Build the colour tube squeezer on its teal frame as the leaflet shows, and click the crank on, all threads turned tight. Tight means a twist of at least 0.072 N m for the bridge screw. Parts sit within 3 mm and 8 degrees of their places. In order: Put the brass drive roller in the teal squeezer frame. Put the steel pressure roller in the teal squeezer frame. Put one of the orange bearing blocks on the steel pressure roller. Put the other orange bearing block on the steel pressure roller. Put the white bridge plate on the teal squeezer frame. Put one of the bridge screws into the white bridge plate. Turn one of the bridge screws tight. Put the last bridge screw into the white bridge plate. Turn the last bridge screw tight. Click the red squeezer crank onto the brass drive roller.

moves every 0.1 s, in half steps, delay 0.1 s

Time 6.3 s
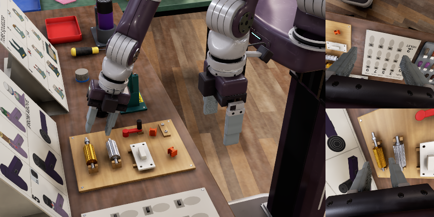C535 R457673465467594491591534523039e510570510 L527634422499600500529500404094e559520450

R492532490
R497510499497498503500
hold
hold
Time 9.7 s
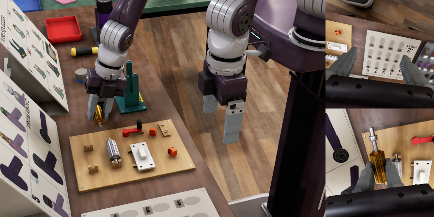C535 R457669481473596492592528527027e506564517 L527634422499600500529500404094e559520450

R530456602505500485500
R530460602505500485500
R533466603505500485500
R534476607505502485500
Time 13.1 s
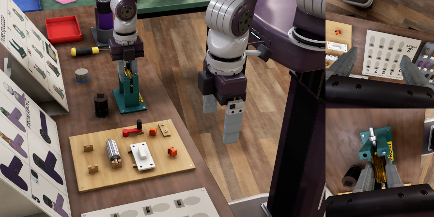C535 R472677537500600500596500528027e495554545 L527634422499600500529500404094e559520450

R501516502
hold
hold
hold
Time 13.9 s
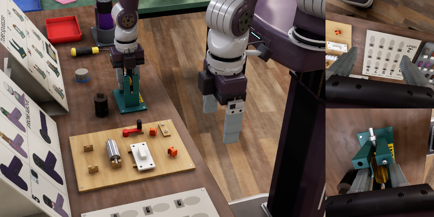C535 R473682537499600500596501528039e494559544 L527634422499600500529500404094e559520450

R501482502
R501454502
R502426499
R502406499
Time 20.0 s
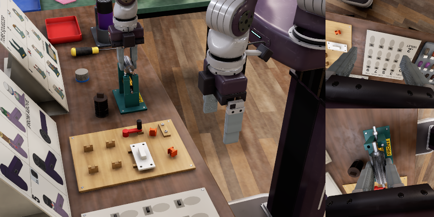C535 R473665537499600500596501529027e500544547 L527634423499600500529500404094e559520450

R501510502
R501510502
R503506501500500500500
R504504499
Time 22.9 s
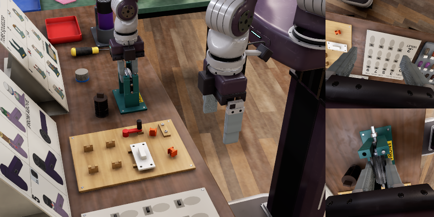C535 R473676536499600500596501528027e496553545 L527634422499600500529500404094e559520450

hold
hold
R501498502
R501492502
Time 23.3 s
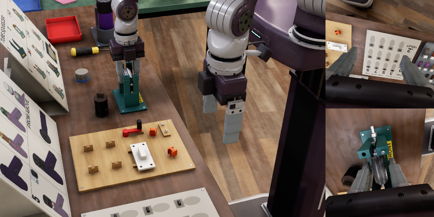C535 R473676536499600500596501528039e496553545 L527634422499600500529500404094e559520450

R501468502
R504442499500502500489
R510428481500510500500
R520430461500520500500
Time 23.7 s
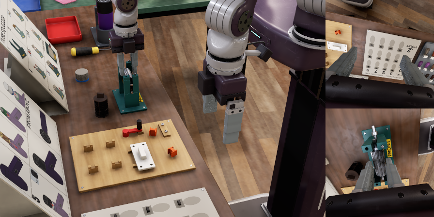C535 R473668536499600500596501527028e498548546 L527634423499600500529500404094e559520450

R534458435499532498500
R544488414499544498500
R547504405499550498500
R548512402500550500500
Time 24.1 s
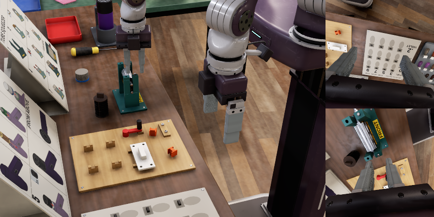C535 R480661521499600500600501501028e506540538 L527634423499600500529500404094e559520450

R548518404500550500500
R549520406497550499500
R548522404497550499500
R548524404498552501500
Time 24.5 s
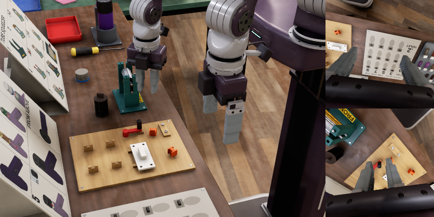C535 R490665500499600501594501465028e513544524 L527634422499600500529500404094e559520450

R547524407498552501500
R547524407497550499500
R547528407496550499500
R545532412496548501500
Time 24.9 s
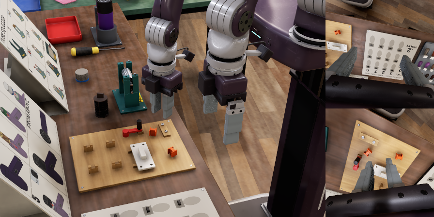C535 R500670480499600501574501433028e520552511 L527634422499600500529500404094e559520450

R533540439498534501500
R519546470497516499500
R509532488
hold
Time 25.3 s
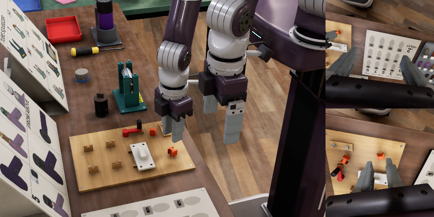C535 R506679468499600500559501419028e525563503 L527634422499600500529500404094e559520450

R501500502498500501500
hold
hold
R503524501
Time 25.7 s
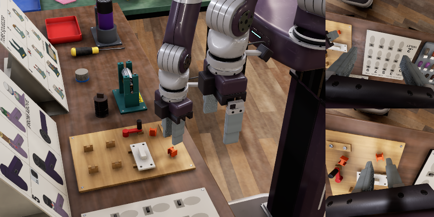C535 R506679468499600500559500419028e525564503 L527634422499600500529500404094e559520450

R501548502
R501552502
R501540502
R503524501
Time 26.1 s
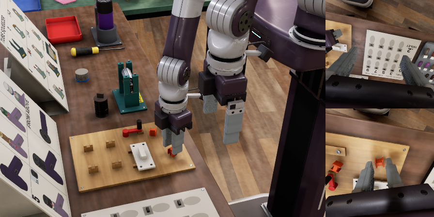C535 R506688468500600500559500419028e524571501 L527634422499600500529500404094e559520450

hold
R501498502
hold
R501498502500502500500
hold
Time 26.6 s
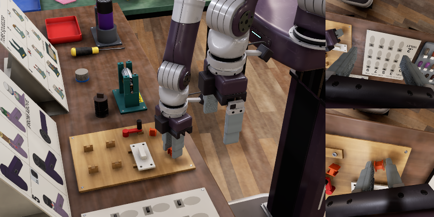C535 R506690468499600500559500419028e524574501 L527634422499600500529500404094e559520450

R501498502500500500472
hold
hold
hold
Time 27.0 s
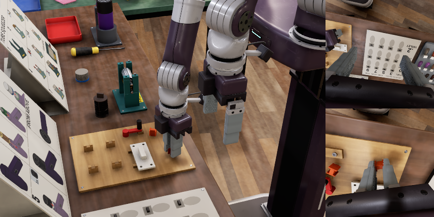C535 R506690468499600500559500419018e524574501 L527634422499600500529500404094e559520450

R501484504
R501460504
R495438515500502500500
R486426537500506500500
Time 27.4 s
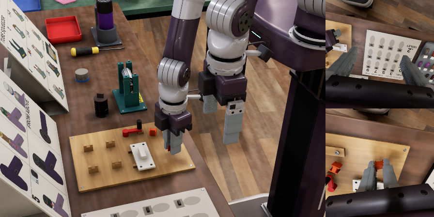C535 R506687468499600499559500419018e524570501 L527634422499600500529500404094e559520450

R474428563500510500500
R464444583502512499500
R458456591502514499500
R455460595502516499500
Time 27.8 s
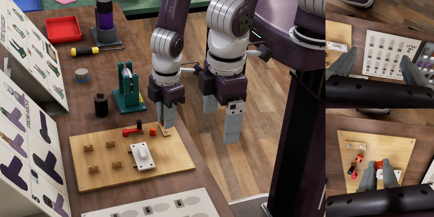C535 R501673479499600499554500416018e521555509 L527634422499600500529500404094e559520450

R457460594502516499500
R458460596502516499500
R457460598503516501500
R456460597503516501500
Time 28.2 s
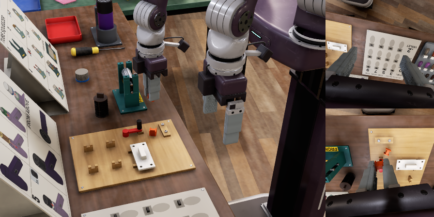C535 R491664499500600499544499410018e514545523 L527634422499600500529500404094e559520450

R454466597502514499500
R452478596502514499500
R455496582502514499500
R468518558503510501500
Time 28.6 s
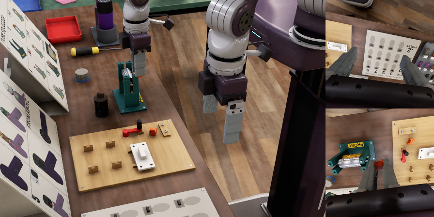C535 R481658518500600499534499406018e509539537 L527634422499600500529500404094e559520450

R482524532
R494512513501502502500
hold
hold
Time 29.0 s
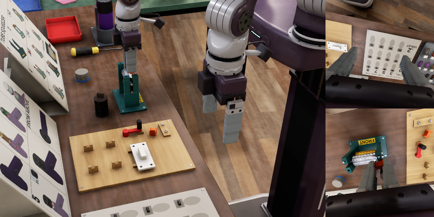C535 R476661526499600500529500404018e504541541 L527634422499600500529500404094e559520450

hold
R501504504
R499510504
R501512502
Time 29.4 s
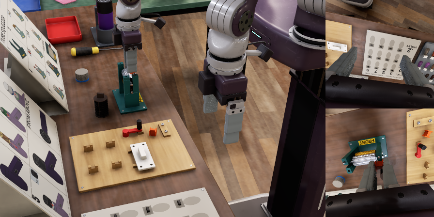C535 R476661527499600500529500404018e504542541 L527634422499600500529500404094e559520450

R501508502
R500504500
hold
R500500500
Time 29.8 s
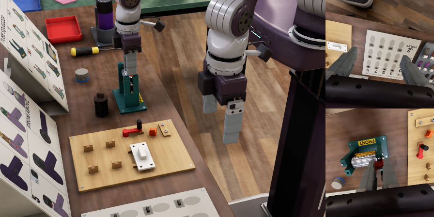C535 R476663527499600500529500404018e503543540 L527634422499600500529500404094e559520450

R498502501
R498504501
R501508502
R504508501
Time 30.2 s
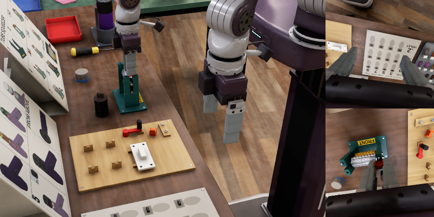C535 R475664526499600500529500404018e503544540 L527634422499600500529500404094e559520450

R504502499
R504504499
R502504499
hold
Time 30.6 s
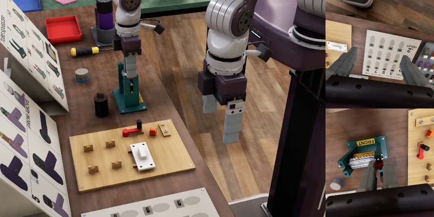C535 R475665526499600500529500404018e503545540 L527634423499600500529500404094e559520450

hold
hold
R503506501
R502512499
R502514499
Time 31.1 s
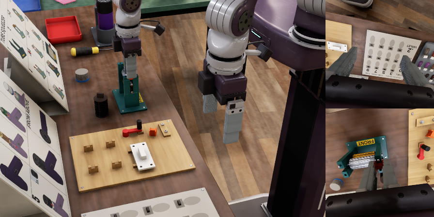C535 R475666526499600500529500404018e502546540 L527634423499600500529500404094e559520450

R502512499
R502506499498500501500
hold
hold
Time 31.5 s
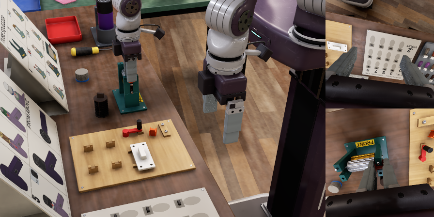C535 R475669526499600500529500404018e501548539 L527634423499600500529500404094e559520450

R502498499500500500512
hold
hold
hold
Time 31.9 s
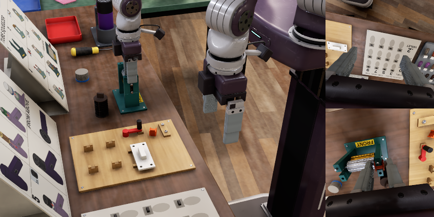C535 R475669526499600500529500404030e501548539 L527634423499600500529500404094e559520450

R503494501
R503474501
R505454496500496500500
R517458477500478500497
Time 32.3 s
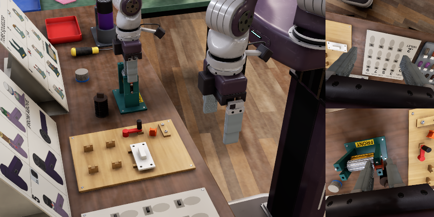C535 R476667526499600500529500404030e502546539 L527634422499600500529500404094e559520450

R529476456500456500500
R533496439500442500500
R533512433499438498500
R533522431499436498500
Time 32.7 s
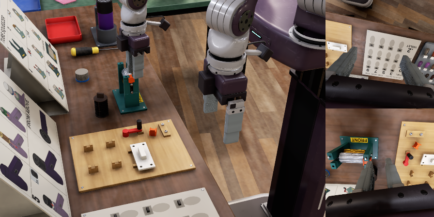C535 R480661517498600500554501416027e508542535 L527634423499600500529500404094e559520450

R533528431500434500500
R533530433500436500500
R531532434498436501500
R528534437497436499500
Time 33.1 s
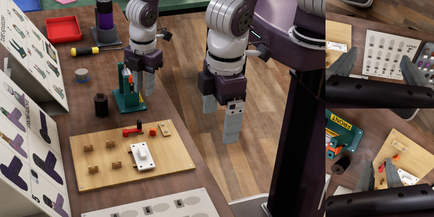C535 R487667502499600501587501450027e512548524 L527634422499600500529500404094e559520450

R525540444497442499500
R517544464498464501500
R509542484
R505526496
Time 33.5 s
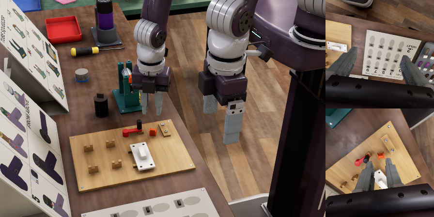C535 R492675490499600500599501487027e514556515 L527634422499600500529500404094e559520450

R502508499
hold
R501498504500500500500
hold
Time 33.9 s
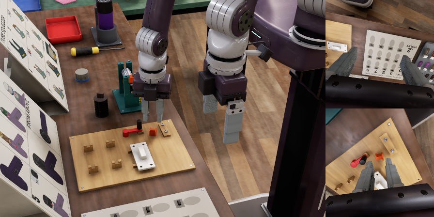C535 R493679489499600500599501488027e514559514 L527634422499600500529500404094e559520450

R501502502
R501526502
R501548502
R501552502
R501540502
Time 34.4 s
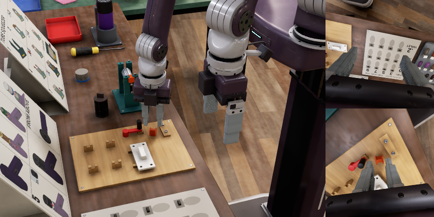C535 R493684489499600500599501488027e513564513 L527634422499600500529500404094e559520450

R501522504
hold
hold
hold
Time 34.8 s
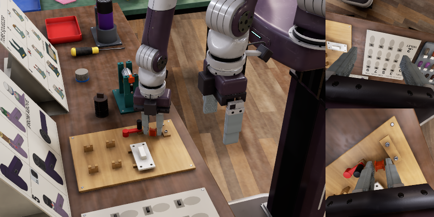C535 R493690490499600500599501488027e512569512 L527634422499600500529500404094e559520450

R501498502500500500473
hold
hold
hold
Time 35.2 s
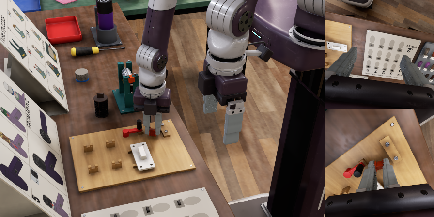C535 R492690489499600500599501488018e512569512 L527634422499600500529500404094e559520450

R503494501
R503474501
R499450504
R493428522500510500500
R487416541499524498500
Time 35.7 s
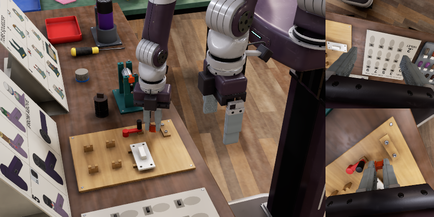C535 R492685489499600500599501488018e513565513 L527634422499600500529500404094e559520450

R477418559499540498500
R469430575502550499500
R466438582502552499500
R465440587502554499500
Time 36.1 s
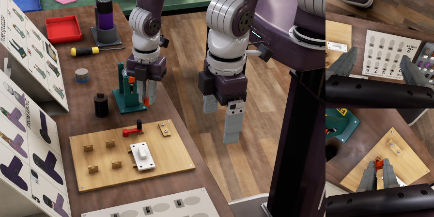C535 R488669501499600499593500463018e511549523 L527634422499600500529500404094e559520450

R467450591502556499500
R466462595502556499500
R464478600502556499500
R463492605502554499500
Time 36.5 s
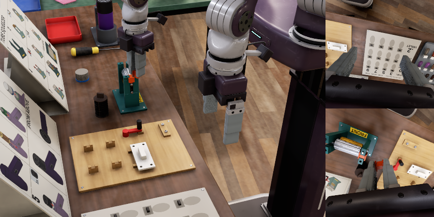C535 R480658519499600499571500429018e509539537 L527634422499600500529500404094e559520450

R463498605502554499500
R466502599502552499500
R474514575503538501500
R485526548503524501500
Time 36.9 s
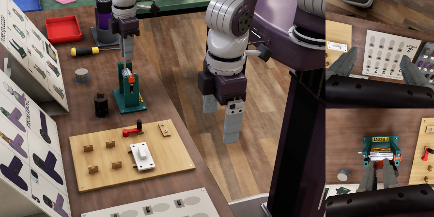C535 R472657540500600499539499408018e503539551 L527634423499600500529500404094e559520450

R495520521501512502500
R498508507
hold
hold
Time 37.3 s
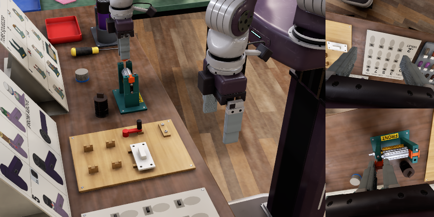C535 R469661546499600500528500404018e500541554 L527634423499600500529500404094e559520450

R503502501
R503508501
R503510501
R503508501
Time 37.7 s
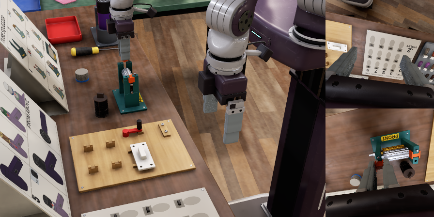C535 R470662547499600500528500404018e500542554 L527634423499600500529500404094e559520450

R500504500
hold
R498502501500500500500
R498502501
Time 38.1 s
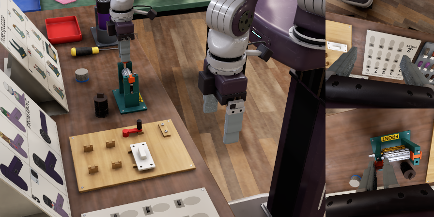C535 R470663546499600500528500404018e499543554 L527634423499600500529500404094e559520450

R501502502
R503506501
R501506504
hold
